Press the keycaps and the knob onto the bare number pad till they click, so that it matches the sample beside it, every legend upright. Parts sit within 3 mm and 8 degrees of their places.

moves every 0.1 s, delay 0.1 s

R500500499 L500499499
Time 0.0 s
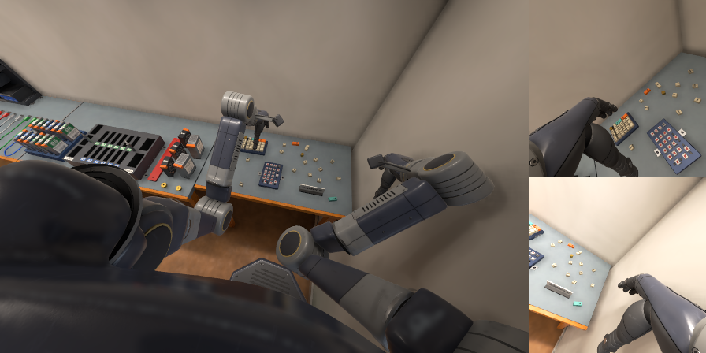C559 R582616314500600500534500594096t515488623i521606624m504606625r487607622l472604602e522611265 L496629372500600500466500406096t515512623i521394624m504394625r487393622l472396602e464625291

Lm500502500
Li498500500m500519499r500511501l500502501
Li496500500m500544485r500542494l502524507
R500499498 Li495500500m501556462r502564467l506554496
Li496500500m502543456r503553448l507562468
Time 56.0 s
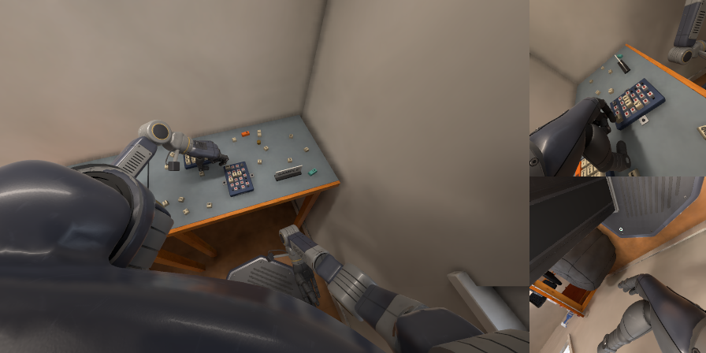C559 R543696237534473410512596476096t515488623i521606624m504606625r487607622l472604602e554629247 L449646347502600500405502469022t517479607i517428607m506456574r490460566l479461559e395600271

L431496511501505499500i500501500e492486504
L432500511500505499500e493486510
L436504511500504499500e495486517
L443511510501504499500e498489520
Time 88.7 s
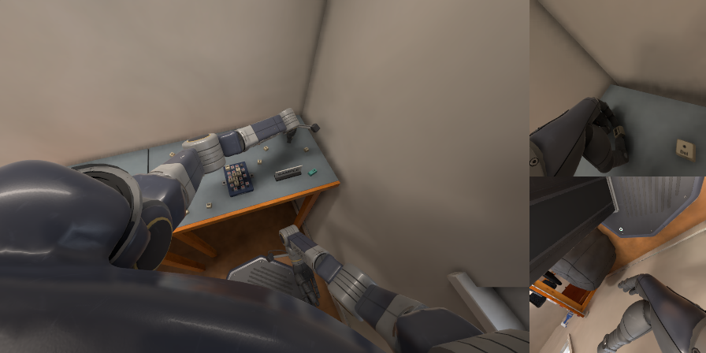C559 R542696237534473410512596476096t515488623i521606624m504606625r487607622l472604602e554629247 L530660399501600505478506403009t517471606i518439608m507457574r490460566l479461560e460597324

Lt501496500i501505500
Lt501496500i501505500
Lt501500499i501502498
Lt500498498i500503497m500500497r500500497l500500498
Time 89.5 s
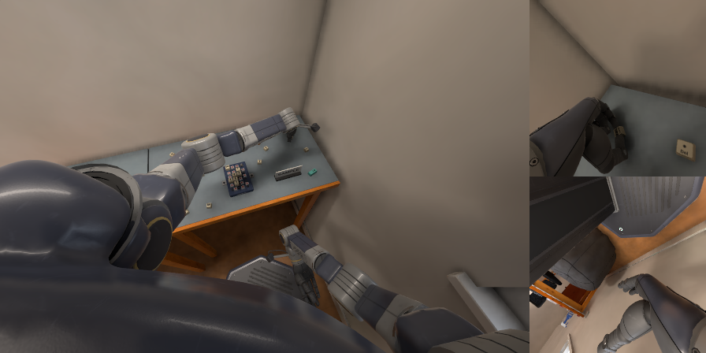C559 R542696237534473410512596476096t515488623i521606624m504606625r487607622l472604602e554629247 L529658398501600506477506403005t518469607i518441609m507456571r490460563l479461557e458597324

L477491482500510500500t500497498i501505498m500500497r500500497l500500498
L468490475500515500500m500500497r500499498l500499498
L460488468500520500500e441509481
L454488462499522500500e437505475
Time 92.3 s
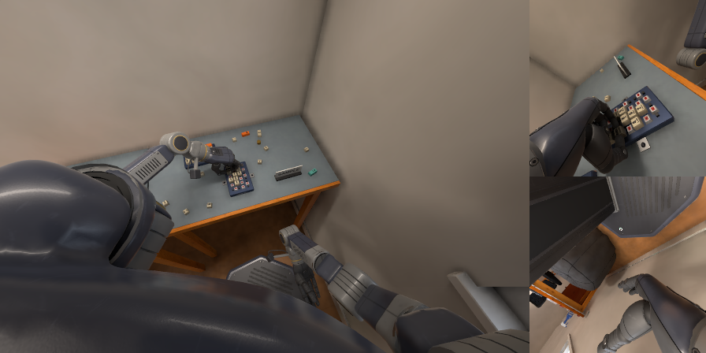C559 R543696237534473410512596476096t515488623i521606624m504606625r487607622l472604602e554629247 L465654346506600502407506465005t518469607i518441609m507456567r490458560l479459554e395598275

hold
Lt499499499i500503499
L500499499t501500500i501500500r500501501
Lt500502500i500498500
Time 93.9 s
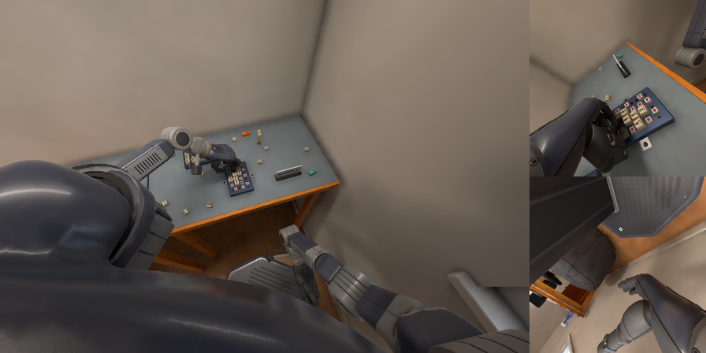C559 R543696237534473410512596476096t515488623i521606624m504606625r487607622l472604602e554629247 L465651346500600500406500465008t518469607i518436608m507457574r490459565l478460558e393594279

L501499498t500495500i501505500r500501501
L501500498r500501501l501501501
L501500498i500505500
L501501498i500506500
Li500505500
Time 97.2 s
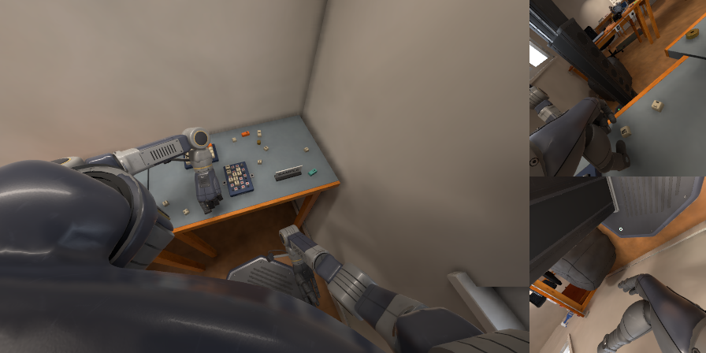C559 R543696237534473410512596476096t515488623i521606624m504606625r487607622l472604602e554629247 L451656313501600494483506598020t517478607i517429607m507457574r490460566l479461560e396585296

L500501498500502500500
hold
hold
L501503500t501496499i501505500
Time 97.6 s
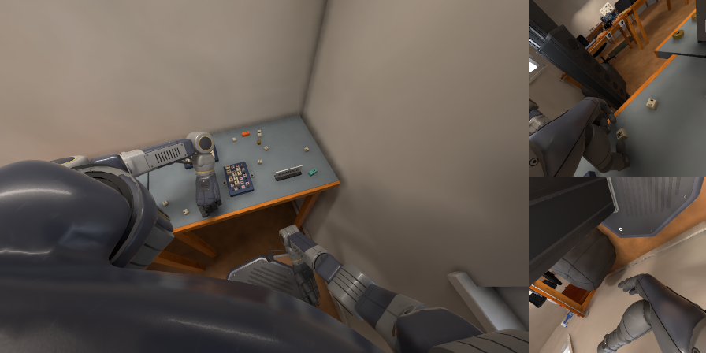C559 R543696237534473410512596476096t515488623i521606624m504606625r487607622l472604602e554629247 L450658312501600494490506599020t517478607i517429607m507457574r490460566l479461560e396585296

L501506500
L501506500t501496500
Li500505500
Lt500498500i500505500
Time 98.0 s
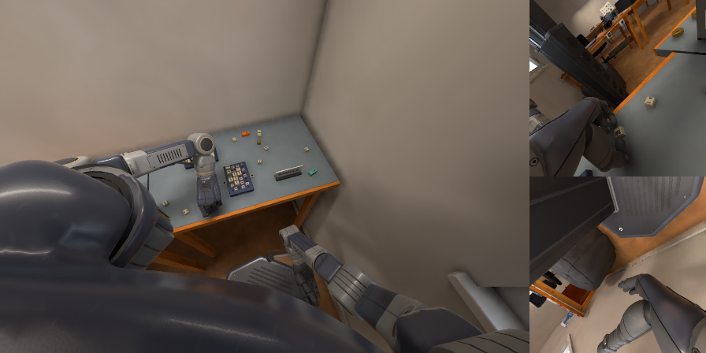C559 R543696237534473410512596476096t515488623i521606624m504606625r487607622l472604602e554629247 L450660312501600494490506599014t518474606i518433607m507457574r490460566l479461560e397587297

L501500498t500498500
Lt500497500i501505500
Lt500497500i501505500
Lt500496500
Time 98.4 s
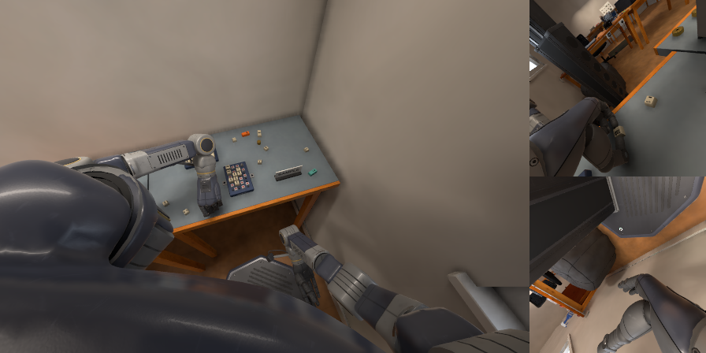C559 R543696237534473410512596476096t515488623i521606624m504606625r487607622l472604602e554629247 L450660312501600494490506599008t518471606i518439608m507457574r490460566l479461560e397587297

Lt500496500i500505500
Lt500500499i500501499
Lt500498498i500503498m500500498r500500498l500499498
L500498499m500500497r500500497l501500497
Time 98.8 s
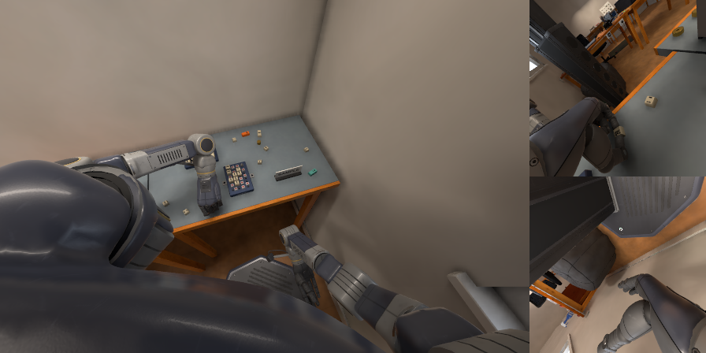C559 R543696237534473410512596476096t515488623i521606624m504606625r487607622l472604602e554629247 L450660312501600494490506599006t517470607i518441609m507457574r490460566l479461560e397587297

L501495501t501496499i501504499m500500497
L506486511500498500500t500497499i501505498m500500497r500500497l500500497
L512478524500496500500
L520476542500494500500m500500497r500500497e518491531
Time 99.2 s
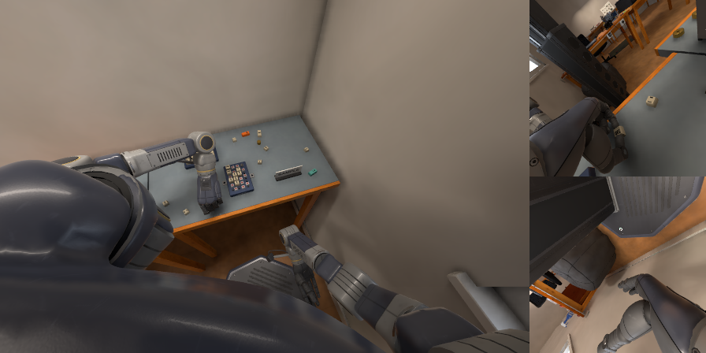C559 R543696237534473410512596476096t515488623i521606624m504606625r487607622l472604602e554629247 L452657314501600494488506599005t518469607i518441608m507456571r490460563l479461557e398586298

L527478556500492500500m500500497r500499498l500499498e529490541
L530483561500491500500e537492542
L529491559501491500500e541494538
L523503547501493500500r500499499e538498529
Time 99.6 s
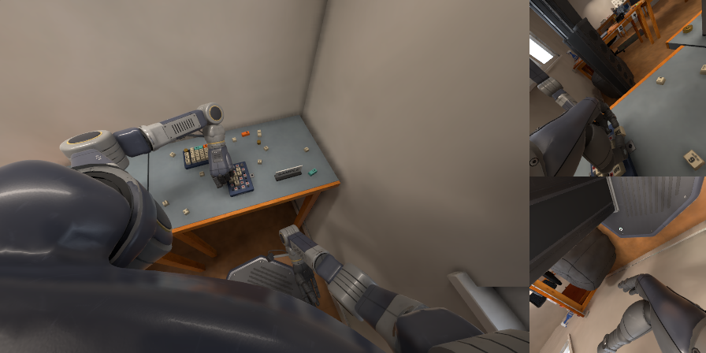C559 R543696237534473410512596476096t515488623i521606624m504606625r487607622l472604602e554629247 L463648340502600493476507597005t518469607i518441608m507456567r490459560l478460554e413581317

L515511532501495500500e531502519
L507510515
hold
hold
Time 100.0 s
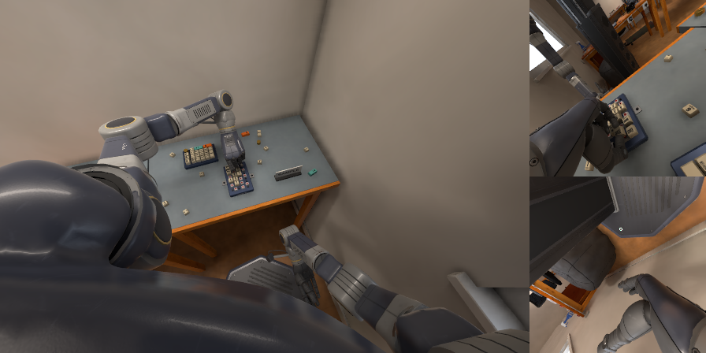C559 R542696237534473410512596476096t515488623i521606624m504606625r487607622l472604602e554629247 L469651352502600493470507595005t518469607i518441608m507456567r490459559l478460554e422582322

hold
L500500500500496500500
L500501501500493500500
L500503500500495500500
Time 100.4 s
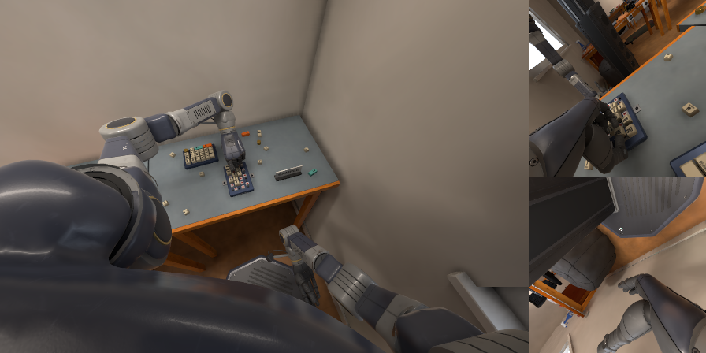C559 R542696237534473410512596476096t515488623i521606624m504606625r487607622l472604602e554629247 L468651352502600494466507594005t518469607i518441608m507456567r490459559l478460554e421583322

L500504499
L500504499
L501504499
L501503499
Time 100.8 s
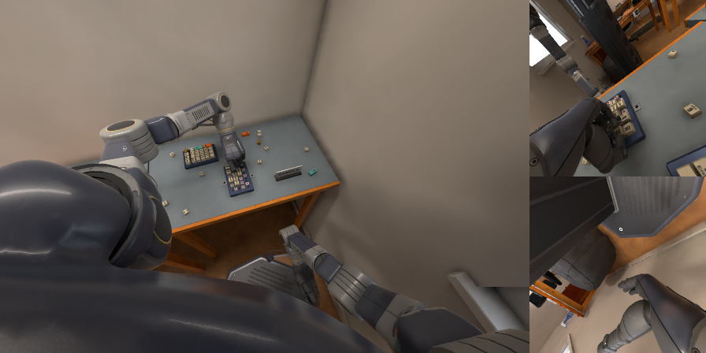C559 R543696237534473410512596476096t515488623i521606624m504606625r487607622l472604602e554629247 L468653352503600494464507593005t518469607i518441608m507456567r490459559l478460554e421584322

hold
hold
L500499498
hold
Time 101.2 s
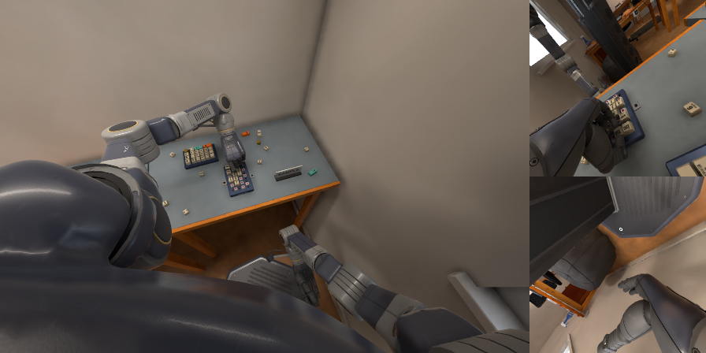C559 R543696237534473410512596476096t515488623i521606624m504606625r487607622l472604602e554629247 L468654352503600494464507593005t518469607i518441608m507456567r490459559l478460554e422584322

Lt500498498i501504498
Lt500499499i500501499
Lt500501500i500499500
Lt500503500i499498500
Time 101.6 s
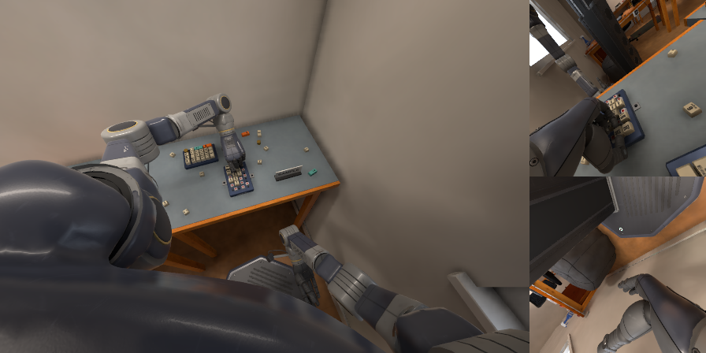C559 R543696237534473410512596476096t515488623i521606624m504606625r487607622l472604602e554629247 L468654352503600494464507593005t518469607i518440608m507456567r490459559l478460554e421584321

Li500498500
Li500498500
Lt500499500i500498500m500500503r500500502l500500502
L501498499m500500505
L500497499i500499499m500500506
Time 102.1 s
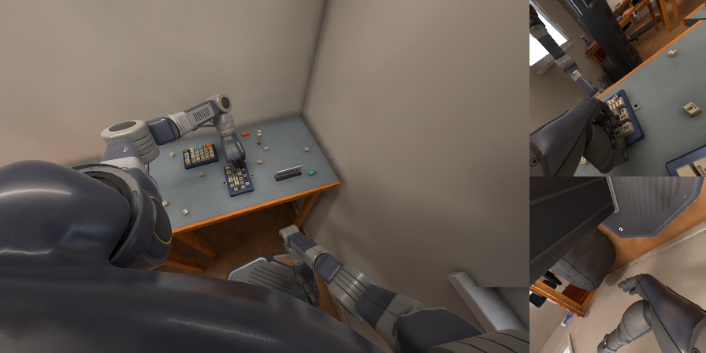C559 R543696237534473410512596476096t515488623i521606624m504606625r487607622l472604602e554629247 L468654352503600494464507593009t518471607i518437608m507457568r490459560l478460554e421584321

L500493499503500502500t500499499r500500502l500500502
L501490499506500503500m499500503
L501493498505500502500r500500502
L500497498r500500502l500500502
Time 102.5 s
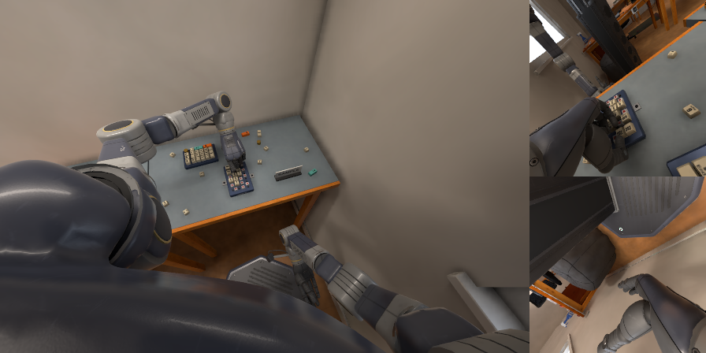C559 R543696237534473410512596476096t515488623i521606624m504606625r487607622l472604602e554629247 L468651353500600498464502593008t518470606i518437608m507457573r490459562l478460557e419583321

hold
Lr500500502
Lt500496500i500504500r500501502l501501502
L501499499t500495500i500505500
